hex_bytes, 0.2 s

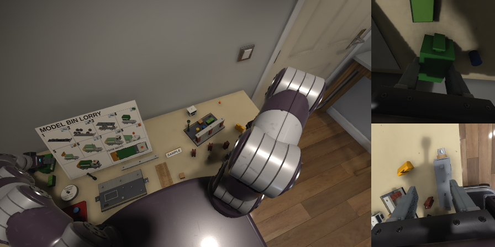R 316 724 399, 16 96 25, 39 17 -91, 64. L -703 842 321, -7 92 38, -98 1 -21, 49. Base. Camera 883, 0 84 55, 100 0 0

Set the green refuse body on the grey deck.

8008008008008008005227FF7FC80280080080095C800800800
